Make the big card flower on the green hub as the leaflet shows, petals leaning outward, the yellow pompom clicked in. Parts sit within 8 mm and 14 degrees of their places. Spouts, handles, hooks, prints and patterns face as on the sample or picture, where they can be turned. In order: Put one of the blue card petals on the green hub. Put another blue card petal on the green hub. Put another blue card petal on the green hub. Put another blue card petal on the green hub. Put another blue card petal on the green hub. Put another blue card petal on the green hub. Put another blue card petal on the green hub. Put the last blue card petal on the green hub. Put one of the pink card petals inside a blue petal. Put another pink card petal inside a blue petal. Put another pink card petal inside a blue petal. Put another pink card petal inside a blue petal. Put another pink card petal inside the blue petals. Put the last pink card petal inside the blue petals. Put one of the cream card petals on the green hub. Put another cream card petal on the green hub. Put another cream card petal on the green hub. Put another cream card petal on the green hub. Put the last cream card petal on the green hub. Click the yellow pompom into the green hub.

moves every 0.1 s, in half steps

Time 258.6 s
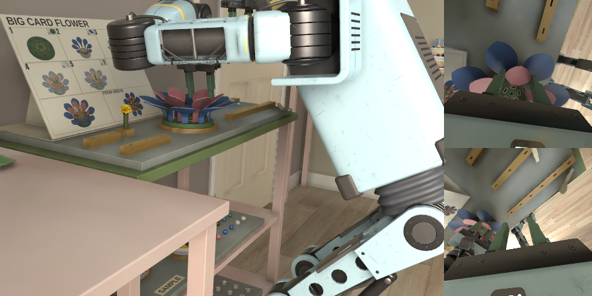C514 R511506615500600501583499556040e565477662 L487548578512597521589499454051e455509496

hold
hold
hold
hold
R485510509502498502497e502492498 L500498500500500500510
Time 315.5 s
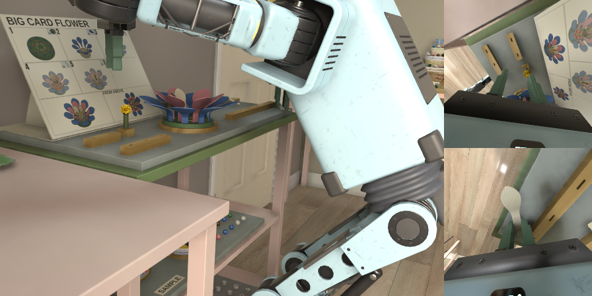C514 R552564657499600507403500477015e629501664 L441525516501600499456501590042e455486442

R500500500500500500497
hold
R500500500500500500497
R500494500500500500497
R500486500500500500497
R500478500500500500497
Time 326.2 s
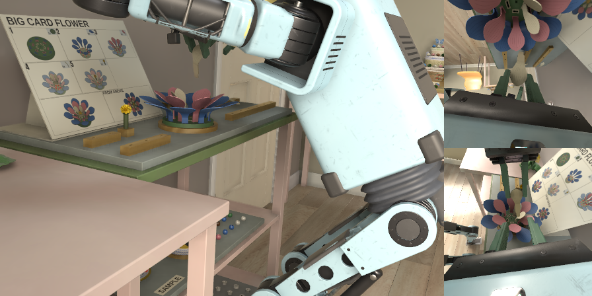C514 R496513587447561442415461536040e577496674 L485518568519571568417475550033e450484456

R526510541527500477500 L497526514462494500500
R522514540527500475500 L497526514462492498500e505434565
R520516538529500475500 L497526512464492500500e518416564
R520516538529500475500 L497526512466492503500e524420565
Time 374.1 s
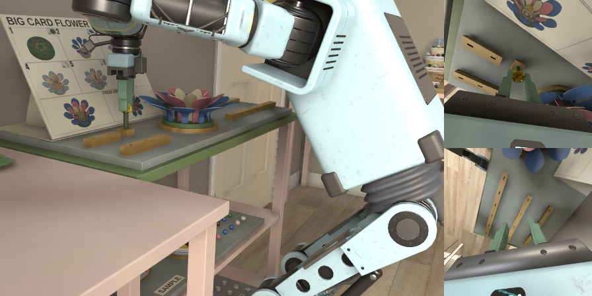C514 R496506623500600501402500482041e560468663 L445550530500600499518501598024e451487453

L500478500e504482496
Re504492498 L500474500
L500472500
L500470502
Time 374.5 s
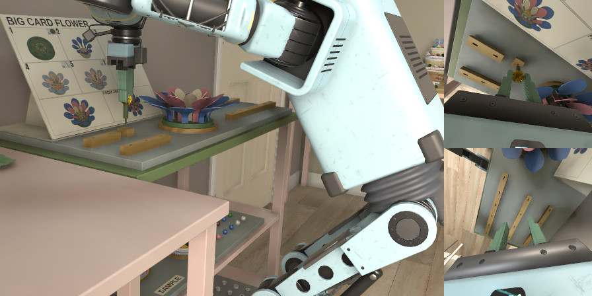C514 R496506623500600501402500483041e560467662 L445544530500600499518501598024e451483453

L500474500
L500478500
L500488500
hold
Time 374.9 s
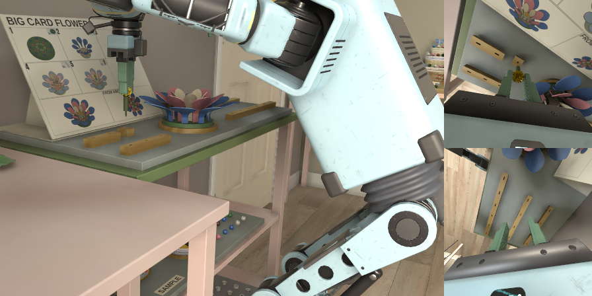C514 R496506623500600501402500482041e560467662 L445540530500600499518501598024e452481453

hold
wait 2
L509486507
L518470518
L527458529
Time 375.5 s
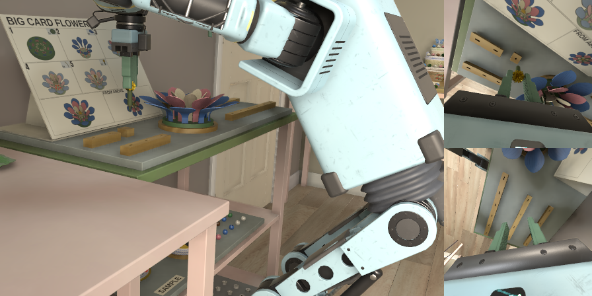C514 R496506623500600501402500482041e560467662 L447536532500600499518501598024e452480455

L537454536
L548452545
L557450554
L564452563500498498500
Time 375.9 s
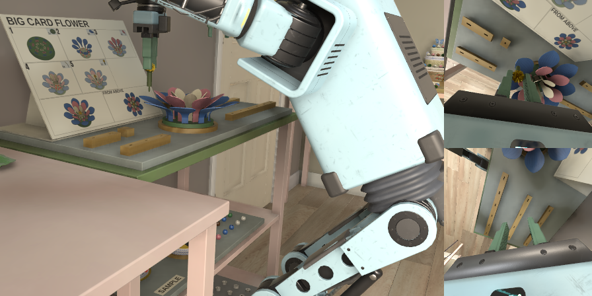C514 R496506623500600501402500482041e560467662 L458525543500600499518501598024e451473465

L568460565e507458573
L570472567
L570486567
L562512561
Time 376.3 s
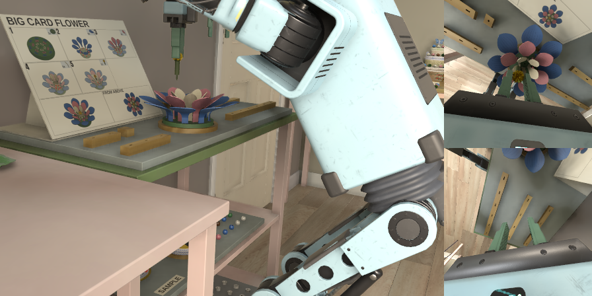C514 R496506623500600501402500482041e560467662 L473520557500600499517501599024e453466481

L551538549500498500500
L529558529
L513566511
L504562502
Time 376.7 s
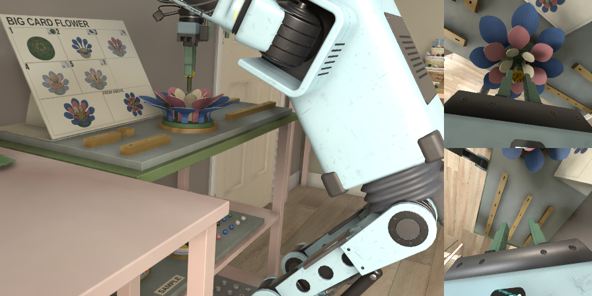C514 R496506623500600501402500482041e560467662 L479533563500600499516501599024e452469491

L500554500
L500546500e495514506
L500538500
L498528500
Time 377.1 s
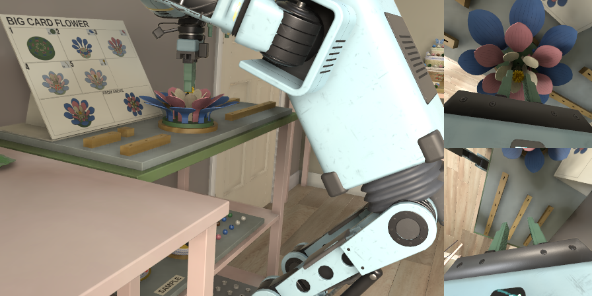C514 R496506623500600501402500482041e560467662 L479542563500600499516501599024e451473493

L498520500
L500512500
hold
L500502500
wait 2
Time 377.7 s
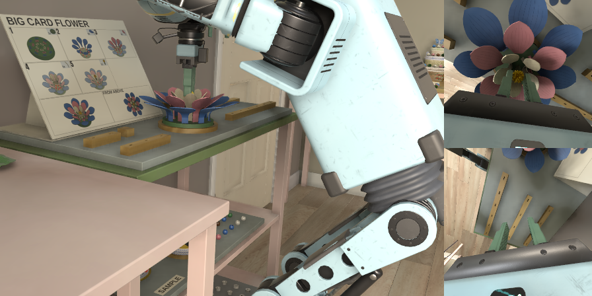C514 R496506623500600501402500482041e560467662 L479545563500600499516501599024e450475493

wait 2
L500504500500500500492
L500508500
L500508500
L500508500
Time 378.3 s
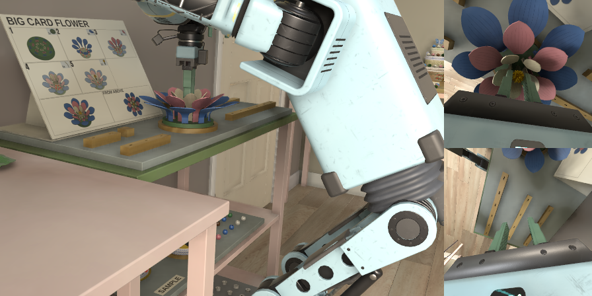C514 R496506623500600501402500482041e560467662 L479546563500600499516501599023e450475493

L500510500
L500510500
L500512500
L500514500
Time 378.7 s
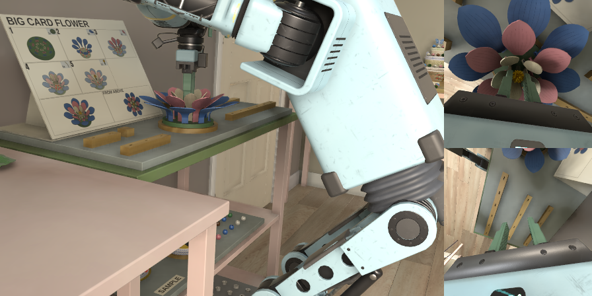C514 R496506623500600501402500482041e560467662 L479548563500600499516501599023e450477494

L500514500
L500514500
L500516500
L500520500
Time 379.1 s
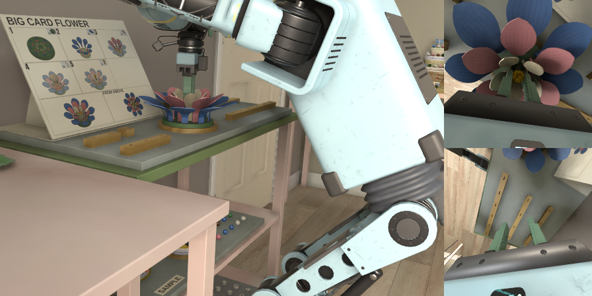C514 R496506622500600501402500482041e560467662 L479550563500600499516501599023e450477494

L498520500500500500500
hold
L498514500
L498508500
L500502500
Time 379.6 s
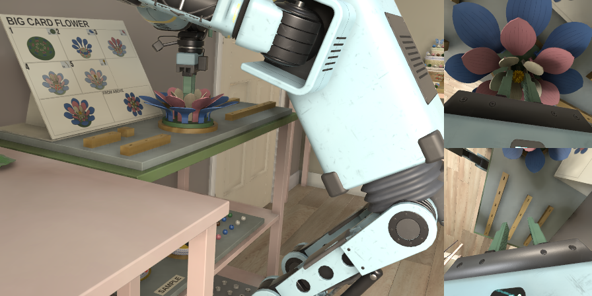C514 R496506623500600501402500482041e560467662 L479550563500600499516501599023e450477494

L500498500
L500494500
L500490500
hold
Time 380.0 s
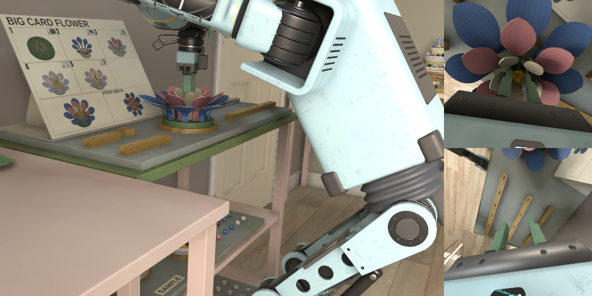C514 R496506623500600501402500483041e560467662 L479549563500600499516501599023e450477494

hold
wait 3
L500502500
L500506500
L500506500
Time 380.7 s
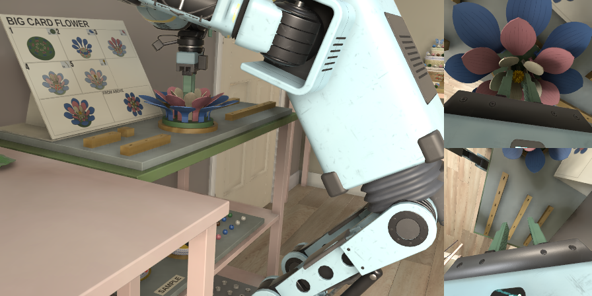C514 R496506623500600501402500482041e560467662 L479549563500600499516501599023e450477494

L500504500500500500510
L500502500500500500506
hold
hold
